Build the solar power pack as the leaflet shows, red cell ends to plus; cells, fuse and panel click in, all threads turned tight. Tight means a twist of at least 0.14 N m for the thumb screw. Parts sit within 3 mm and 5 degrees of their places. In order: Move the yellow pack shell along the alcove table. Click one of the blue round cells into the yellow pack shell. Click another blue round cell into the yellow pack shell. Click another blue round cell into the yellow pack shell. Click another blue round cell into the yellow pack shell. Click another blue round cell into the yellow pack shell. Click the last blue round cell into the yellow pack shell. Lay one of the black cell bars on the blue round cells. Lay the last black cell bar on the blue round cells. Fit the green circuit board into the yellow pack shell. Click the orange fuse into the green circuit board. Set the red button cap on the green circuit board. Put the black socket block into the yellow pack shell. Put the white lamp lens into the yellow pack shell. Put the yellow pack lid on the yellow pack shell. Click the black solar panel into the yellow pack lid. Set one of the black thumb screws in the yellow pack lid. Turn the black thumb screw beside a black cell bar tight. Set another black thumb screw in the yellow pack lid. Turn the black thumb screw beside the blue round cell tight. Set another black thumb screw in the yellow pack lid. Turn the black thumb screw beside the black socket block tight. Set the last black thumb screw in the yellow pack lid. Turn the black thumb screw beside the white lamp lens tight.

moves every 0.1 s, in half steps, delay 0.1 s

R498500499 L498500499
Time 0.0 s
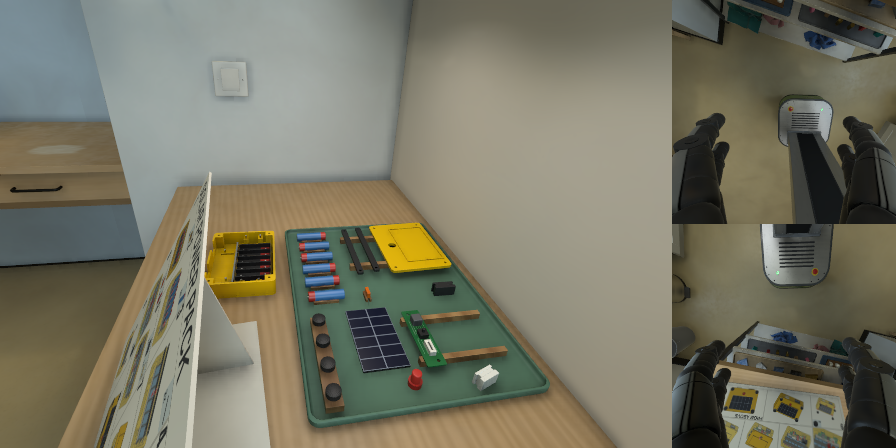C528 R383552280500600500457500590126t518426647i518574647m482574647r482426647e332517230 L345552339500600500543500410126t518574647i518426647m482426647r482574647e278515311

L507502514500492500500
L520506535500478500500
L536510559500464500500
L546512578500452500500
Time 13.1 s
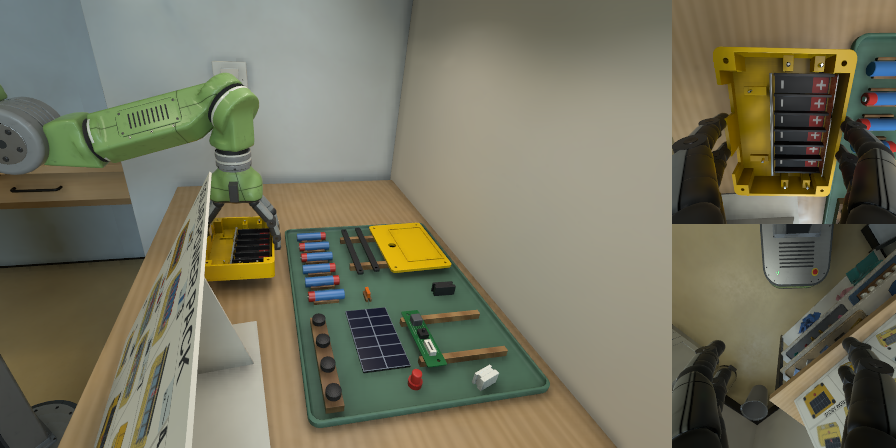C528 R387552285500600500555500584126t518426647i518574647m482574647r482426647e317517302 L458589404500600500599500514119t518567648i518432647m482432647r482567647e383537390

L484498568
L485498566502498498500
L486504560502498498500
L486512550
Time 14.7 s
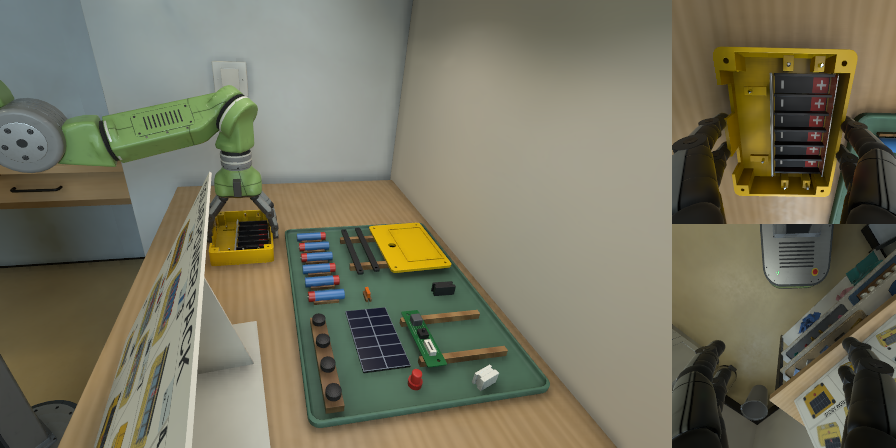C528 R387552285500600500555500584126t518426647i518574647m482574647r482426647e317517302 L453597426500600501598500518122t518569647i518431647m482431647r482569647e383539395

Lt500501501i500498501m500499501r500501501
Lt500501501i500499501m500499501r500501501
Lt500502500m500499501
Lt500501500
L498494500r500499501
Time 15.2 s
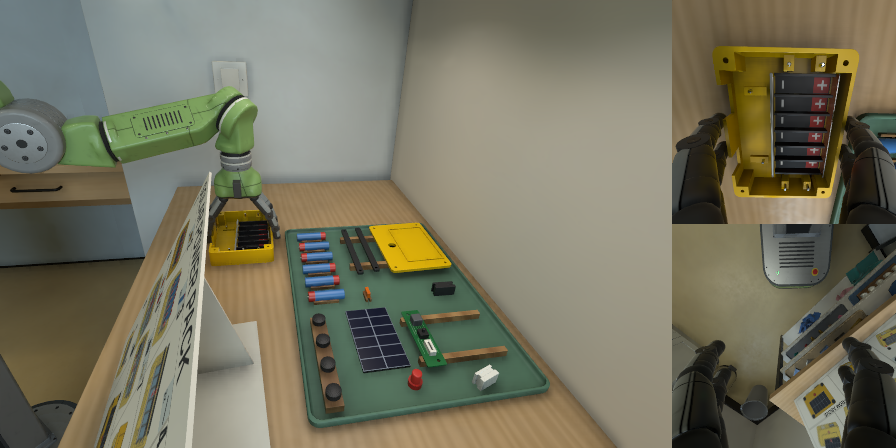C528 R387552285500600500555500584126t518426647i518574647m482574647r482426647e317517302 L453597426500600501598500518126t518572647i518428647m482428647r482572647e383539395

L498478500
L498462500r500498501
L498454500
L498456500t500501499i500499499m500499499r500501499
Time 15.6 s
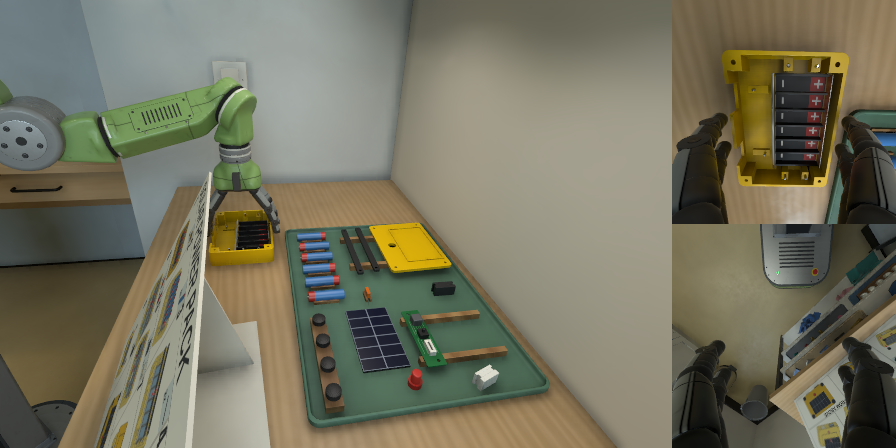C528 R387552285500600500555500584126t518426647i518574647m482574647r482426647e317517302 L453592426500600501598500518126t518573647i518428648m482428648r482571648e383538395

L498466500i500498499r500502499
L498478500m500498499
Lr500502499
hold
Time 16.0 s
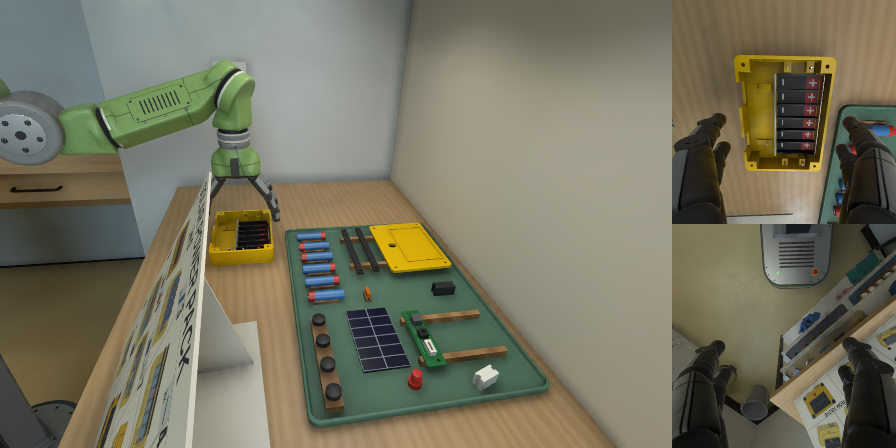C528 R387552285500600500555500584126t518426647i518574647m482574647r482426647e317517302 L453586426500600501598500518126t518574646i518427647m482427647r482573647e383536395

hold
L516494483498516500500t500497500i500502500m500503500r500498500
L535490463498534502500t500491500i500508500m500508500r500492500
L556486445497552503500t500488500i500511500m500512500r500488500
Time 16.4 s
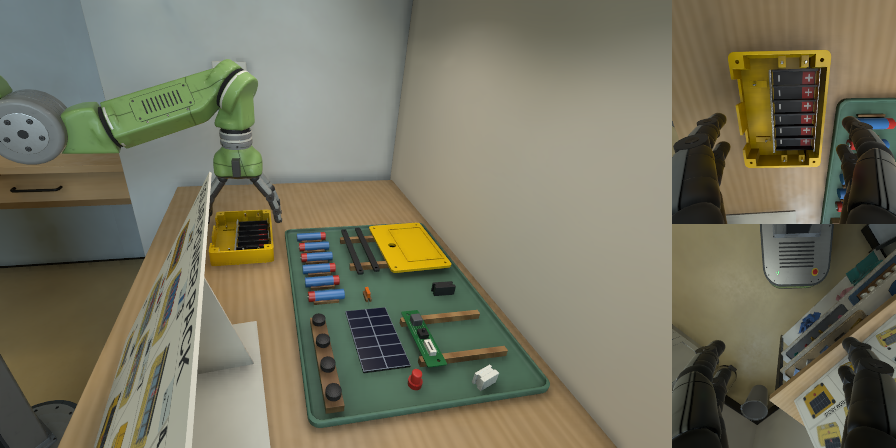C528 R387552285500600500555500584126t518426647i518574647m482574647r482426647e317517302 L456586424500600500599500510126t518572647i518428647m482428647r482572647e384535395

L566484435495562505500t500489500i500511500m500511500r500489500
L571484432495566505500t500492500i500510500m500511500r500490500
L571484430497566505500t500494500i500510500m500511500r500489500
L571482430497568505500t500496500i500510500m500511500r500489500
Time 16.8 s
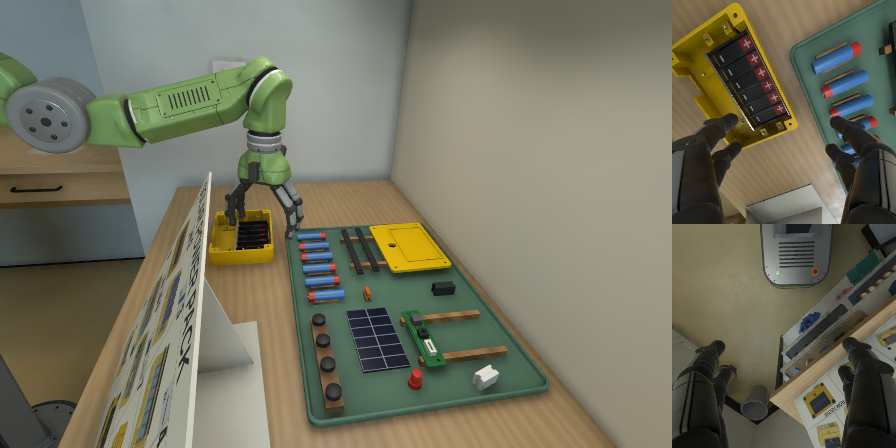C528 R387552285500600500555500584126t518426647i518574647m482574647r482426647e317517302 L470583410495600499594504466100t518558647i518442647m482442647r482558647e396530395

L569480430497568503500t500495500i500510500m500511500r500490500
L569480430497566503500t500494500i500511500m500511500r500489500
L569482430499566504500t500492500i500511500m500511500r500489500
L572482428501568504500t500491500i500511500m500511500r500489500
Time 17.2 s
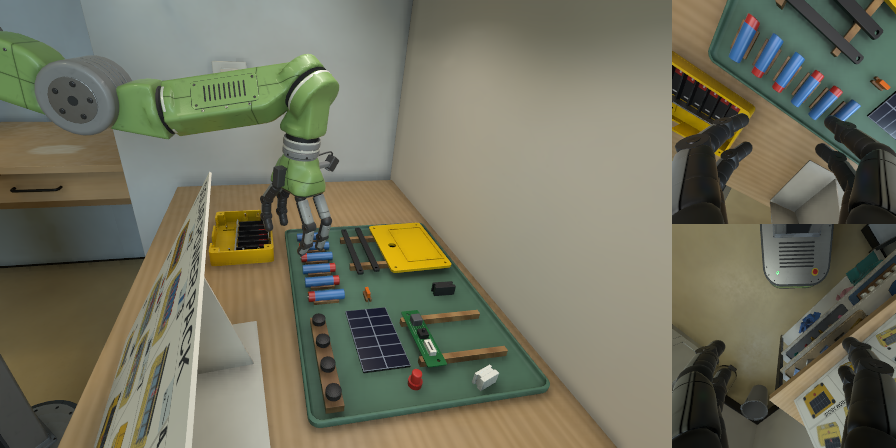C528 R387552285500600500555500584126t518426647i518574647m482574647r482426647e317517302 L485580396490599501566508425081t518551647i518454647m482456647r482545647e412522391

L569484430501566504500t500491500i500511500m500512500r500488500
L558484442501556504500t500492500i500512500m500512500r500488500
L543486456500542502500t500492500i500512500m500512500r500488500
L527490473500528500500t500489500i500513500m500513500r500487500
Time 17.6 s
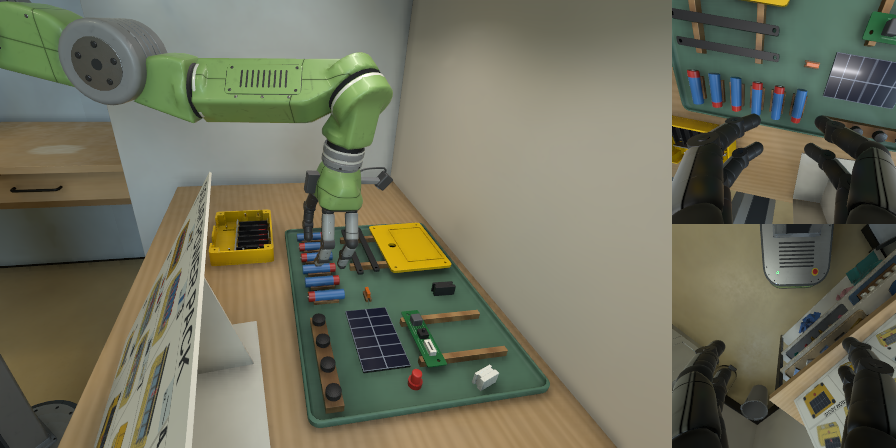C528 R387552285500600500555500584126t518426647i518574647m482574647r482426647e316517302 L498577383487599507530511405060t518542647i518466647m482468647r482533647e429509383

L514494485500516498500t500488500i500511500m500506500r500494500
L504496493t500488500i500506500m500506500r500494500
Lt500487499i500504499r500496499
Lt500494498i500512496m500512496r500487496
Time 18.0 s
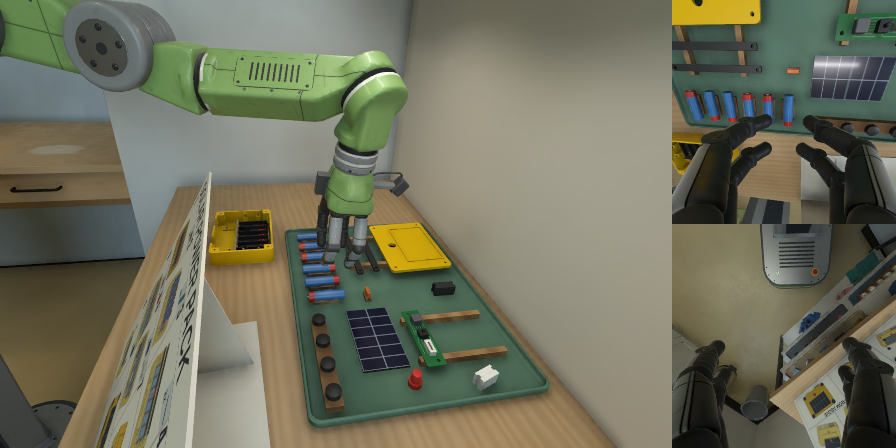C528 R387552285500600500555500584126t518426647i518574647m482574647r482426647e316517302 L502576379487599509517511402031t518526647i518479647m482479647r482522647e434505380

Lt500498500i500502500m500501500r500498500
Lt500499500i500502500m500502499r500498500
R496510499e502510498 L498508502t500489497i500512495m500513495r500488495e502510500
R496526499e502528498 L496524501t500499501i500497501m500497501r500503501e502526500
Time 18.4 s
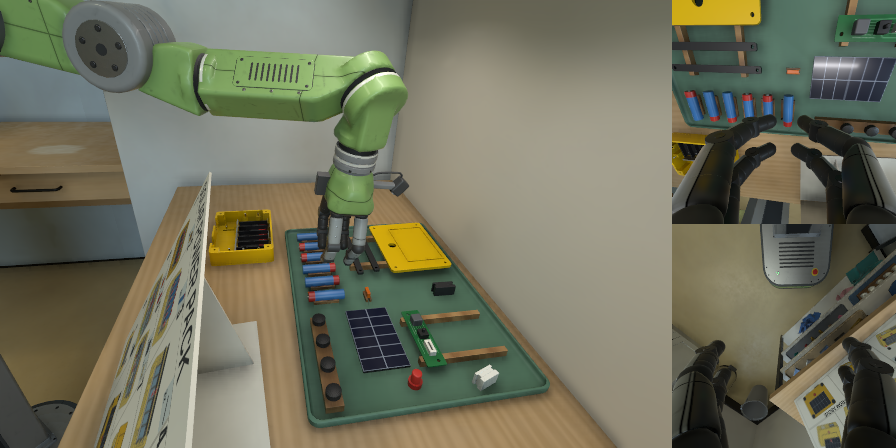C528 R387552285500600500555500584126t518426647i518574647m482574647r482426647e316517302 L502576379488599509517511402021t518521646i518484646m482484646r482516646e433505380

R498540500e502542498 L496540499t500500501e502538500
R498546500e502546498 L498544500i500491503r500509503e502544500
R498544500e502544500 L498540500m500496501e502544500
R496532499e502532500 L498528500e500534500
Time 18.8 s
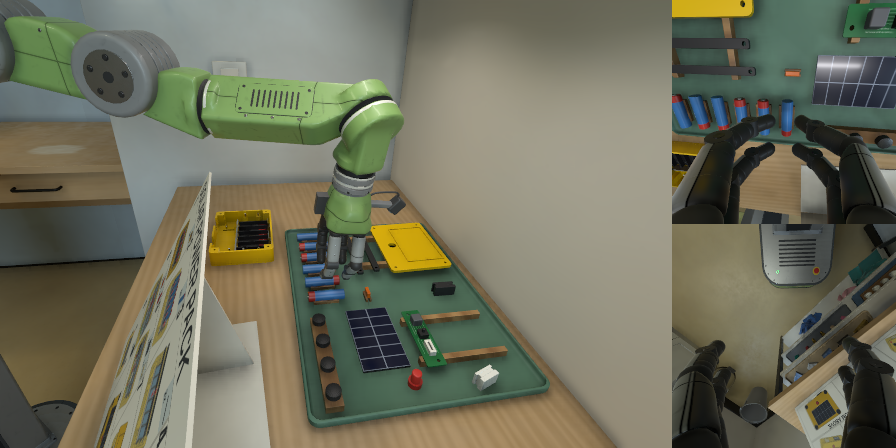C528 R387561285500600500555500584126t518426647i518574647m482574647r482426647e316525302 L502585379488599509517511402021t518519647i518482647m482481647r482518647e434512380

L496512499
hold
hold
hold
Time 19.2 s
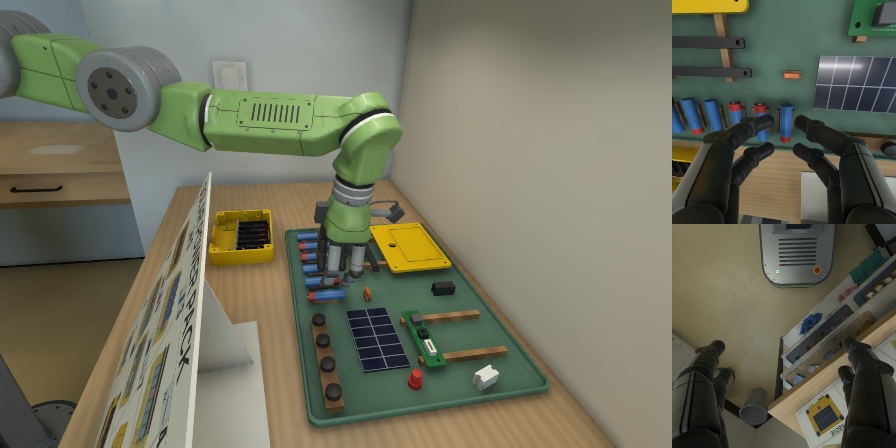C528 R387564285500600500555500584126t518426647i518574647m482574647r482426647e316529302 L502588379488599509517511402022t518519647i518481647m482481647r482519647e433517380

hold
L496512501494500499500
R498500500 L495528503488500497500
L493542503484500496500
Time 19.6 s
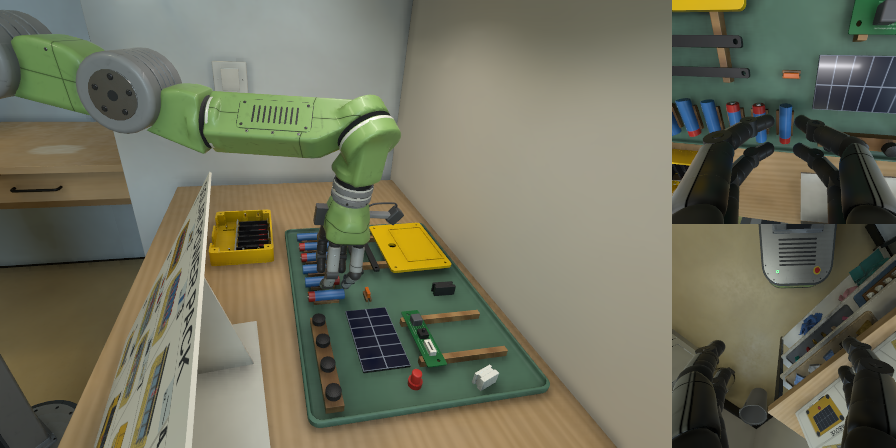C528 R387564285500600500555500584126t518426647i518574647m482574647r482426647e316529302 L502589379488599508517510402022t518519647i518481647m482481647r482519647e433517381

L495544503484500496500
L495536503
L498522500
L497508497
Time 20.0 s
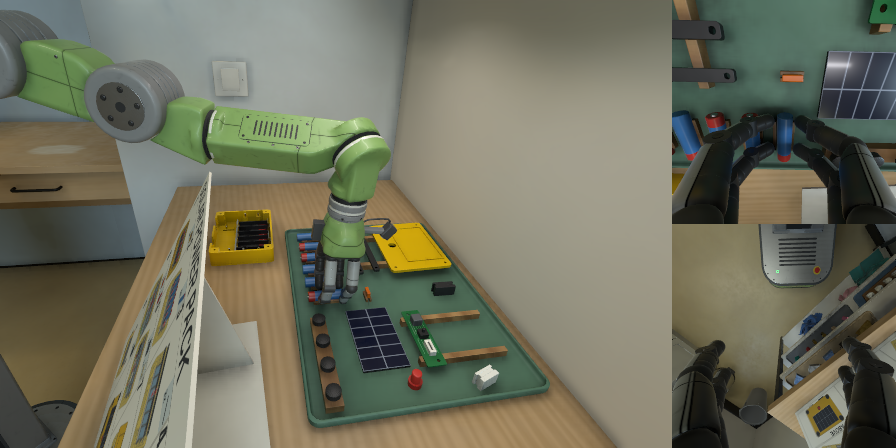C528 R387564285500600500555500584126t518426647i518574647m482574647r482426647e316529302 L502598380489599498517500401021t518519647i518481647m482481647r482519647e432521384

Li500499500
hold
Li500498501
Lt500496501i500500501m500496500r500504500
Li500503501
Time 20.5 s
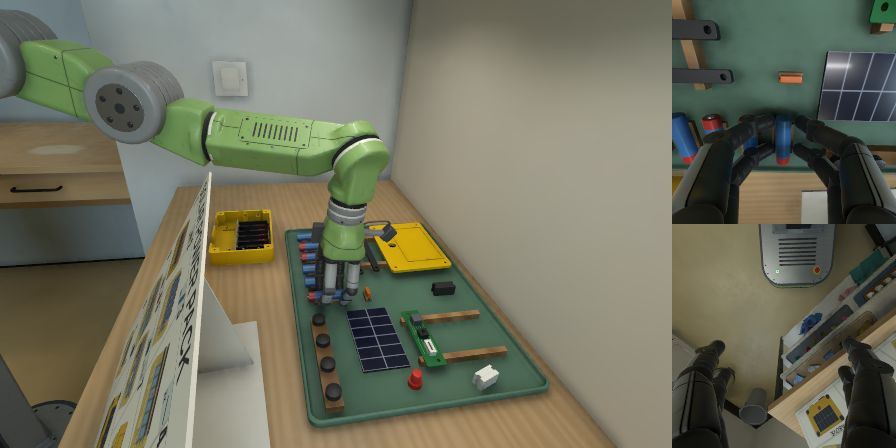C528 R387564285500600500555500584126t518426647i518574647m482574647r482426647e316529302 L502599380490599499517500401021t518519647i518482646m482481647r482519647e432522384

hold
Lt500496501
Li500503501
Lt500495501
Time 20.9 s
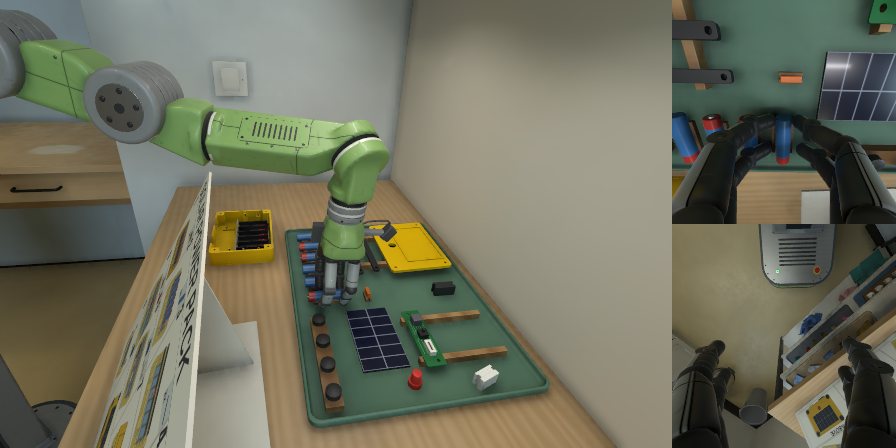C528 R387564285500600500555500584126t518426647i518574647m482574647r482426647e316529302 L502599380490599498517500401017t518516648i518483648m482477647r482523647e432522384

L496504501t500493499
Lt500490497
Lt500488495
Lt500488495
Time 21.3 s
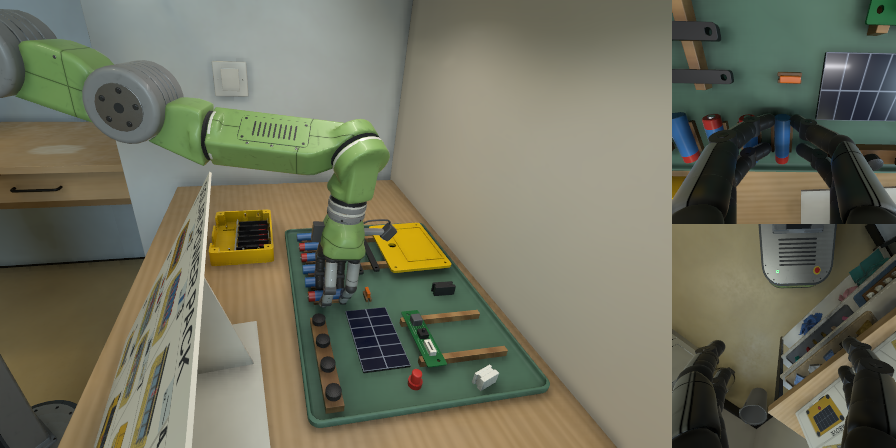C528 R386564285500600500555500584126t518426647i518574647m482574647r482426647e316529302 L502599380490600498517500401014t518513649i518483649m482477647r482523647e432522384

Lt500488495
Lt500488495i500503500
hold
L495504503500500498500t500497499i500506498m500503500r500497500
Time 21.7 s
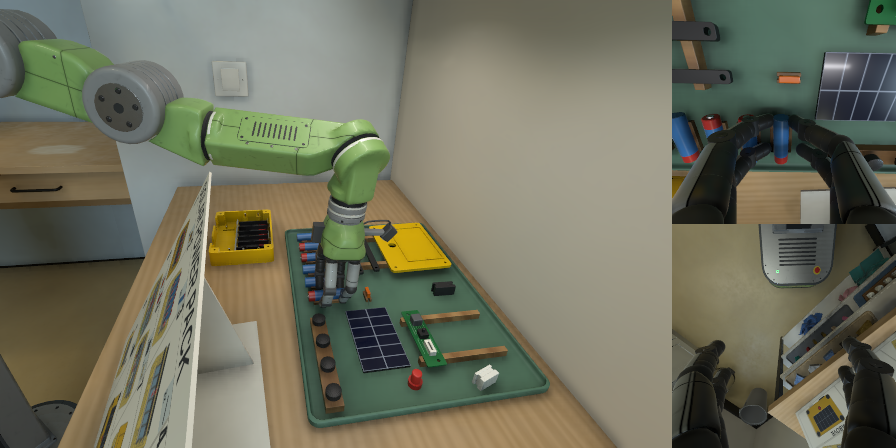C528 R386564285500600500555500584126t518426647i518574647m482574647r482426647e316529302 L502599379490600498517500401013t518511648i518482649m482477647r482523647e432522384

L493504503501500486500m500505500r500495500
L491500502504500474500m500505500r500495500
L490496500505500470500i500505498m500505500r500495500
L492494498503498476500m500500499r500495500
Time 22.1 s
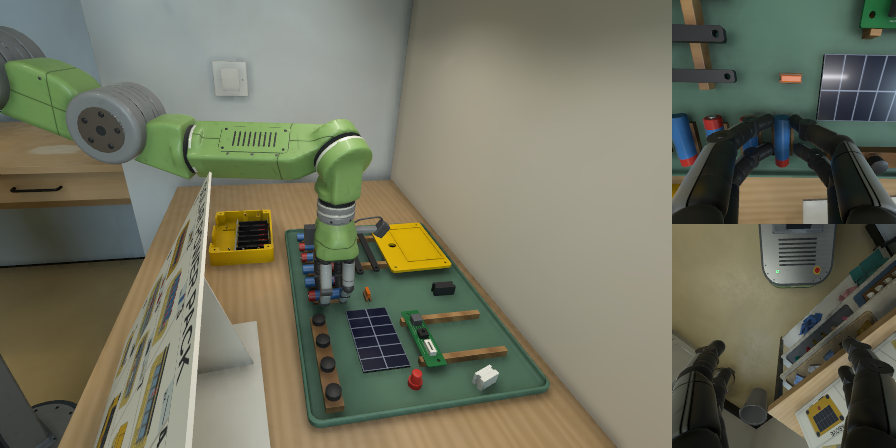C528 R387564285500600500555500584126t518426647i518574647m482574647r482426647e316529302 L502599380503600500517500401014t518512648i518482648m482481647r482518647e425529384

L494496499503498486500m500499500r500495500
L496498499501500494500t500495498m500503499r500499499
Lt500491496i500511496m500509498r500495498
L500498500t500487494i500517493m500514495r500490495
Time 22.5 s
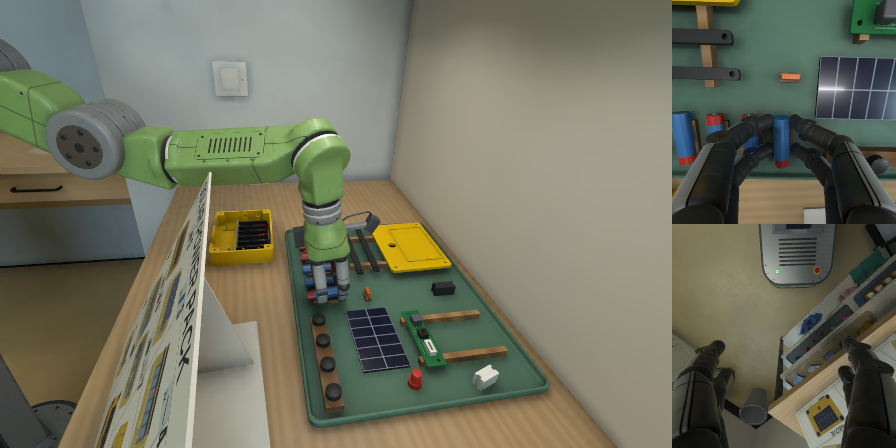C528 R387564285500600500555500584126t518426647i518574647m482574647r482426647e317529302 L501598380512599502517500402014t518512648i518481648m482481646r482515646e417535383

L498484500t500485493i500520492m500516494r500487495
L498470500i500520492m500514495
L497454503500496500500t500486494i500519493r500489496
L492450508498488500500
